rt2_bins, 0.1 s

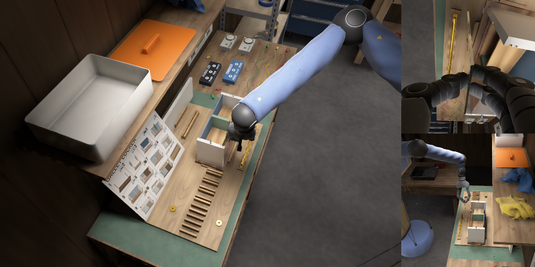R 833 -311 248, 16 -43 -89, 97 23 6, 0, tips 0 -10 176, 15 10 178, -15 10 177. Base. Camera 615 493 1332, 28 -54 -79, -89 -45 -1

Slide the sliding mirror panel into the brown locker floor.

0 140 127 121 127 129 121 255 128 128 128 128 128 128 128 128 128 128 128 128
